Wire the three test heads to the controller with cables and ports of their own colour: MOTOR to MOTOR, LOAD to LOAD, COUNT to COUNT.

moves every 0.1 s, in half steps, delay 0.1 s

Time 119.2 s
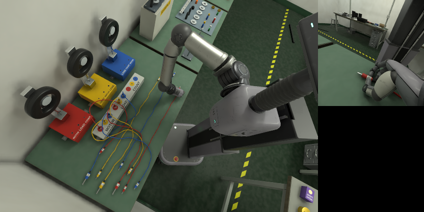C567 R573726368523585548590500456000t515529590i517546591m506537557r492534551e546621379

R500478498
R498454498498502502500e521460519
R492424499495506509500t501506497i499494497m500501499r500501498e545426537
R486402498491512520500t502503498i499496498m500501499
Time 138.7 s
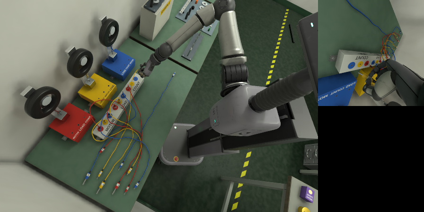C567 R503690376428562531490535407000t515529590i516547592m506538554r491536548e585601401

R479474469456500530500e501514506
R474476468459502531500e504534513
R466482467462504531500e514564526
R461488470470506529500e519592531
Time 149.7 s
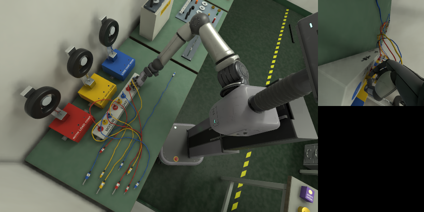C567 R493711367420559514483500402000t512531590i515547593m505538553r491536547e569622400

Rt499500500i500499500
Rt500498500i500501500
Rt500497500i499503500
R500498498t500497499i499504499
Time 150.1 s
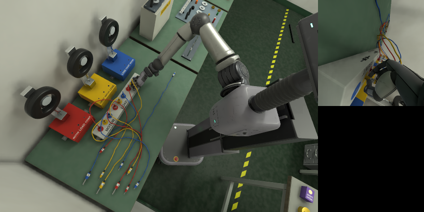C567 R493711367420558514482500402001t512529591i515548593m505538553r491536547e569622400

Rt500493501i499508499m500499502r500499502
Rt501494500m500500505r500499504
Rt502497500i500503499m500499506r500498505
Rm500500505r500499505
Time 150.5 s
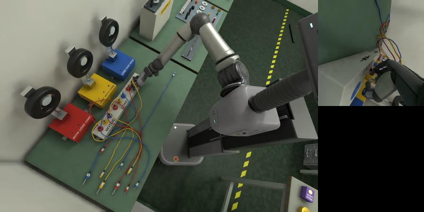C567 R493711367420558514483500402011t513523591i514556592m505537556r491535550e569622400

Rt501501500m500500504r500499504
R506492497m500500503
R515480495e533498517
R523472494r500500501e546494523
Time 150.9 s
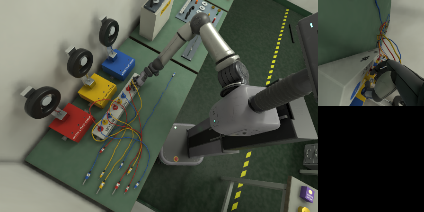C567 R493711367420559514482500402010t514523590i515555591m505536562r491533555e569622401

R525468494e548494522
R521474494e537494516
Re522496509
hold
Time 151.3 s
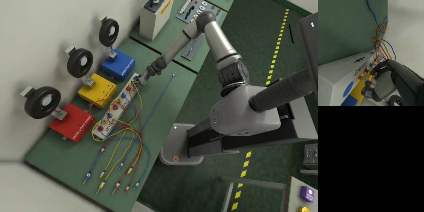C567 R497706367420558514482500402010t514524591i515555591m505536562r491533555e576621404

hold
R502498498
hold
hold
R510476496
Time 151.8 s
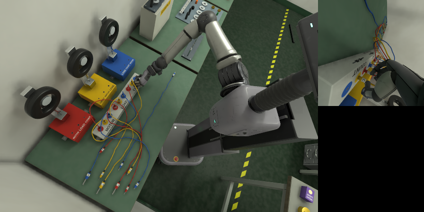C567 R497706366420559514483500402010t514524591i515555591m505536562r491533555e577621404

R517454495498502500500
R519440491488512500500
R518442487477522498500
R512454484467530497500
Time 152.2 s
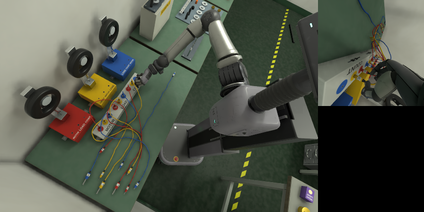C567 R499701366420559515481499402010t514524591i515555591m505536562r491533555e583620406

R506466485463532496500
R502476486461534496500
R498482486461534496500
R498486488459536495500
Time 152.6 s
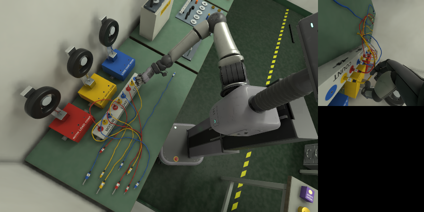C567 R501695365424563516465482408010t514524591i515555591m505536562r491533555e591624408

R496488490459536495500
R496488490459536495500
R496490490461536496500
R496490490461536496500
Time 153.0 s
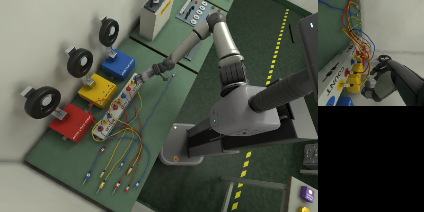C567 R500693363429569516448464422010t514524591i515555591m505536562r491533555e590624408

R494492491461536496500
R495492493459536497500
R497494494461536496500
R497494494461536496500
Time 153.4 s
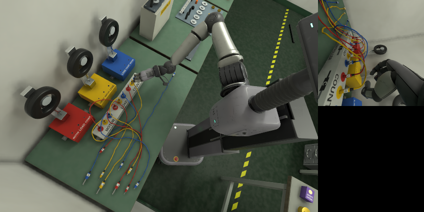C567 R500692362433573514434451443010t514524591i515555591m505536562r491533555e588623408

R497494496461536496500
R498494498459536497500
R498494502459536497500
R499494504459536497500
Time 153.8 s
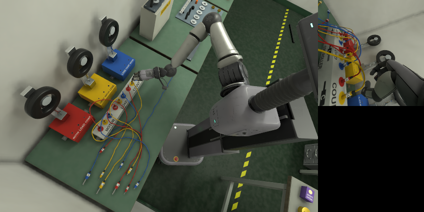C567 R499691361437577510424443468010t514524591i515555591m505536562r491533555e585624407

R499496506461538496500
R501496508461538496500
R502498510461536496500
R502498512461536498500
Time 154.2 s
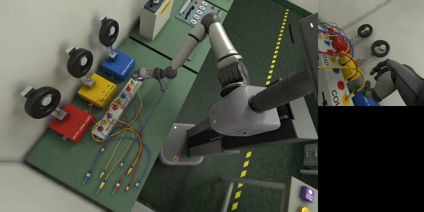C567 R499691362440580505420440497010t514524591i515555591m505536562r491533555e583624406

R502498514461536498500
R503498516461538498500
R503498518461538498500
R504500522461538498500
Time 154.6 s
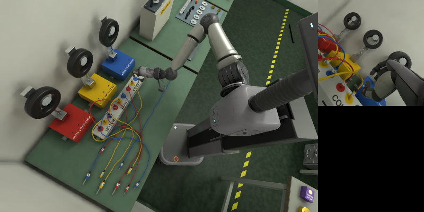C567 R500691365442581500421443525010t514524591i515555591m505536562r491533555e582625406

R504500524461538498500
R507502527461538498500
R507502527461538498500
R507502529462538500500
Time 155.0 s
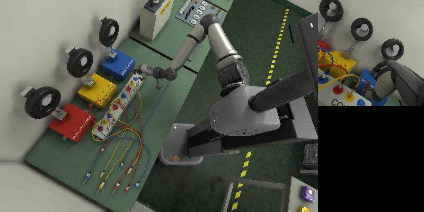C567 R500691368442581494429452551010t514524591i515555591m505536562r491533555e583625407

R507502529462538500500
R509502531464538500500
R511502531464540502500
R513502528464540502500
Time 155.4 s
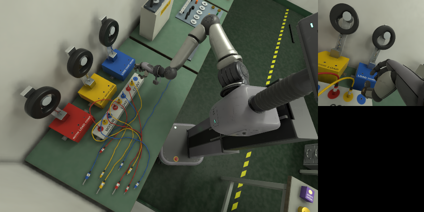C567 R501691373440579489441466573010t514524591i515555591m505536562r491533555e585626407

R514502526464540502500
R514502526466542502500
R516500524466542504500
R518502523468544503500
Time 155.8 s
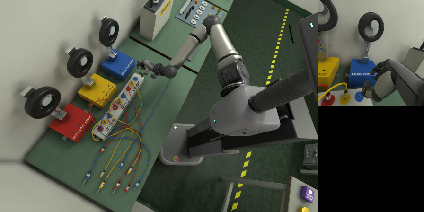C567 R503692377437576487459481589010t514524591i515555591m505536562r491533555e587627408

R520502521468544505500
R522502521470544505500
R522502521470544505500
R523500518470544505500
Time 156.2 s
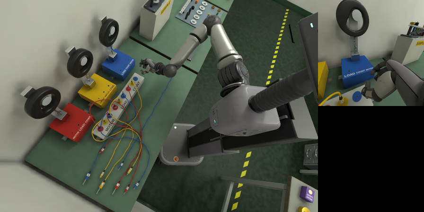C567 R506692381432573490482497598010t514524591i515555591m505536562r491533555e588628408

R523500518470546505500
R525500516473546507500
R527500514475546506500
R528500512475548506500
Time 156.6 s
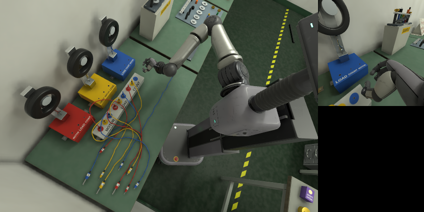C567 R509692385428570495505513599010t514524591i515555591m505536562r491533555e588628408

R528500512475548506500
R530500509477548506500
R530500509479548506500
R532500509479550506500
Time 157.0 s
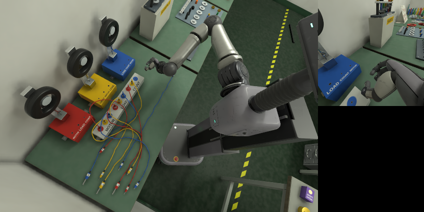C567 R514692387426567504529526592010t514524591i515555591m505536562r491533555e588628408

R534500507478550504500
R534500507480550503500
R535500504480550501500
R535502504482550499500
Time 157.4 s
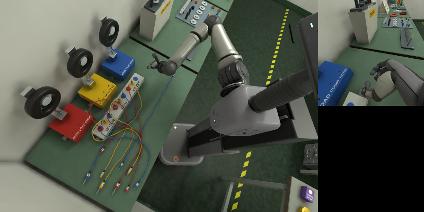C567 R519692389427566516551537578010t514524591i515555591m505536562r491533555e588627408

R537504504482552499500
R539504502481552497500
R536504500483548497500
R528502499487536496500
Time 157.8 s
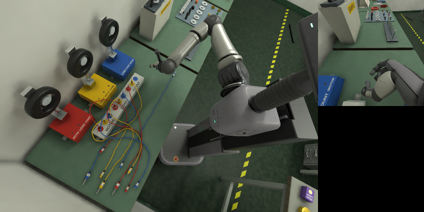C567 R524693390433569529570544557010t514524591i515555591m505536562r491533555e587627408

hold
hold
hold
hold
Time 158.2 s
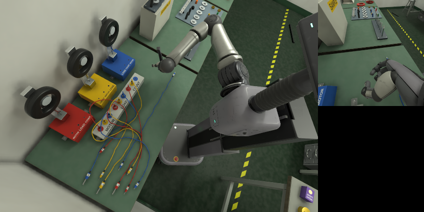C567 R528694391439571535578546543010t514524591i515555591m505536562r491533555e587627408

hold
R514502498495516497500
R526504498491530493500
R536506498488544492500
R542508497486548490500
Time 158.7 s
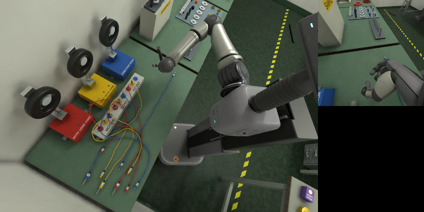C567 R530694391442573537581545537010t514524591i515555591m505536562r491533555e587627408

R544508495486550488500
R546510494485550484500
R548510494485550482500
R548510494487550482500
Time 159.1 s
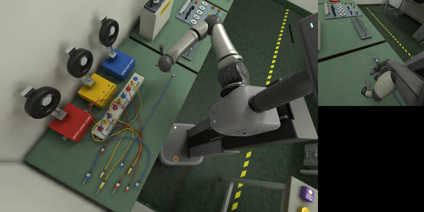C567 R537696391457579544590542511010t514524591i515555591m505536562r491533555e587627408

R547512492487550480500
R547512492487548480500
R549514492487548480500
R549514492487548480500
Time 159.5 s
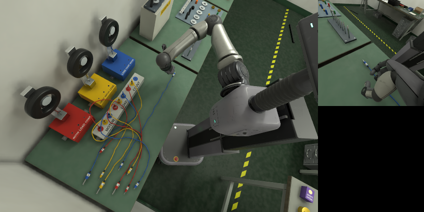C567 R545698390478586547593533484010t514524591i515555591m505536562r491533555e588627408

R550518494488548478500
R550524496490548475500
R550538498493544471500
R548554498496538466500
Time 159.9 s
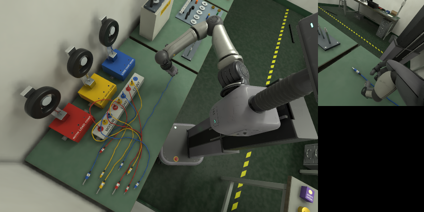C567 R553701389500590544589520459010t514524591i515555591m505536562r491533555e590628408

R539570502502520465500
R525578504507504468500
R513570506508494474500e427518474
R507552503507492483500
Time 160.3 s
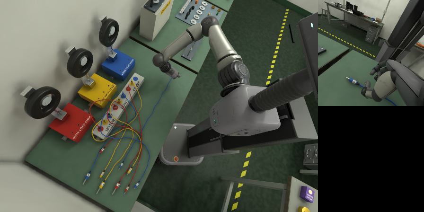C567 R560710389522588542584505446010t514524591i515555591m505536562r491533555e583629407

R504530501
hold
hold
R500500498
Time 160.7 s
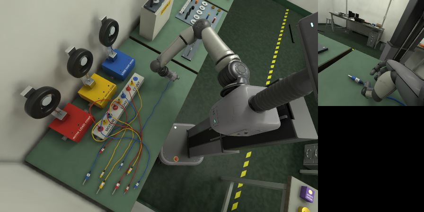C567 R561717390527585545586500449010t514524591i515555591m505536562r491533555e576631404

hold
hold
R510514513500496500500
R518528523500490500500
R523538531500490500500
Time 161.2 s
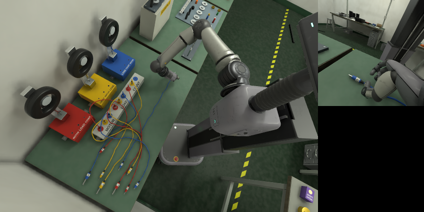C567 R562718391527585546586500450010t514524591i515555591m505536562r491533555e575631404

R523538529500490500500
R516534522
R512530514
R505520507
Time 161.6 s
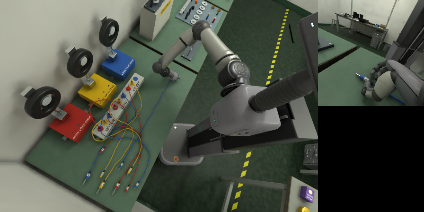C567 R565724395525585547589500454010t514524591i515555591m505536562r491533555e576633404

hold
hold
hold
hold
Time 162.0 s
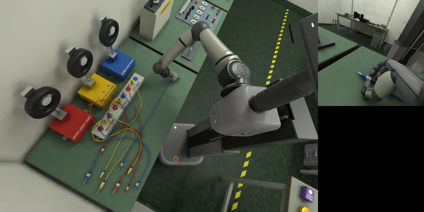C567 R565726396524585547589500454010t515524590i515555591m505536562r491533555e575634403

Rt500500501
Rt500504501i500496501
hold
R502500500i500495500
Rt499503500i500495500
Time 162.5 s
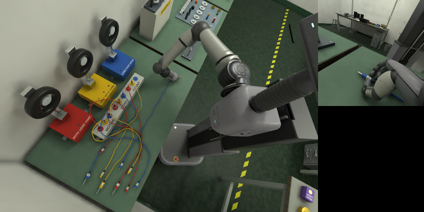C567 R565726396524585547589500454006t515526591i515552592m505536562r491533555e575634403

Ri500495500
Rt499497500i500495500
Ri500495500
Rt500501499i501498499
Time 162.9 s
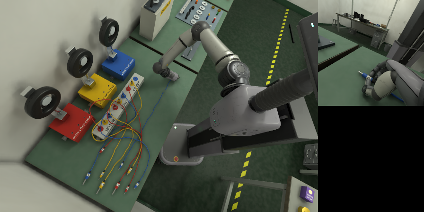C567 R565726396524585547589500454003t515527590i515547592m505536562r491533555e575634404

Rt500506498i501496497m500500498r500501498
R498500500t501510496i502493495m500500497r500500497
Rt500510496i501493496
Rt500507498i500494497m500500497r500500498
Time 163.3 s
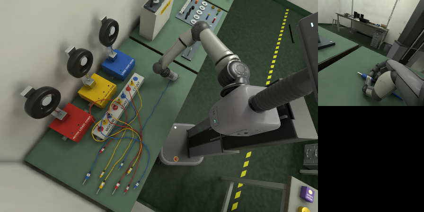C567 R565726396524585547589500454000t515528589i517546591m505536560r491534553e575634404

R502496498t500504499i499497499r500500498
R500478498m500500497r500500498
R498454498498502502500r500500498
R491424497496506511500m500500497r500501498
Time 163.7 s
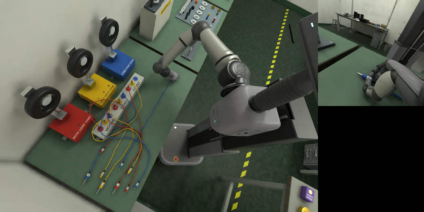C567 R565724396524585547589500454000t515528590i516546592m505537557r491534551e576634404

R483402497491510520500
R469388499490506528500m500501499r500501499
R456386503491496534500t501505498i501496497m500501499r500501499
R443404511497480531500t501506498i501495497r500501498
